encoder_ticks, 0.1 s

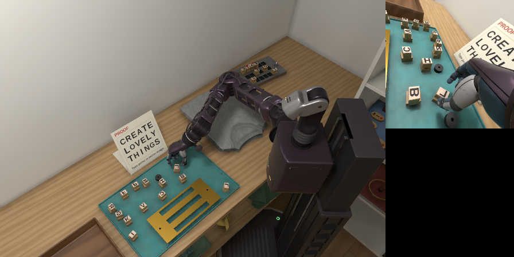R joints 70 58 -84 126 43 -62 82, 467 -119 57, 0 27 -96, 100 1 0, 21, tips 13 16 105, 13 63 106, 5 37 62, -8 34 55, -18 33 49. Torso joints 593. Base. Camera 384 696 1246, 1 -65 -76, -100 -3 1
2848,2709,1092,3487,2534,1337,2977,21,13,16,105,13,63,106,5,37,62,-8,34,55,-18,33,49,593,0,0,2048

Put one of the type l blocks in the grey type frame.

2838,2708,1089,3483,2521,1343,2981,16,13,22,105,13,57,106,5,37,62,-8,34,55,-18,33,49,593,0,0,2048
